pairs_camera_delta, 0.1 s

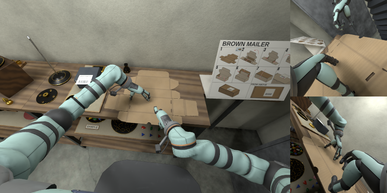R 57 101 578, -14 22 97, -31 -94 17, 25, tips 13 13 91, 13 66 91, 5 37 62. L -32 13 690, 9 60 80, -99 -3 14, 81, tips 13 11 103, 18 -89 104, 3 -90 105. Base. Head 6 50. Camera 579, -1 -59 -81

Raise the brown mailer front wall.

R: position x=+0 y=+0 z=+0 grip=+1 thumb thumb_x=+0 thumb_y=-1 thumb_z=+0 index index_x=+0 index_y=+0 index_z=+0 middle middle_x=+0 middle_y=+0 middle_z=+0 | L: position x=+4 y=+5 z=+5 rotation rx=+0.0 ry=-0.1 rz=+0.0 thumb thumb_x=+0 thumb_y=+0 thumb_z=+0 | base forward=+0 left=+0 turn_left=+0.0
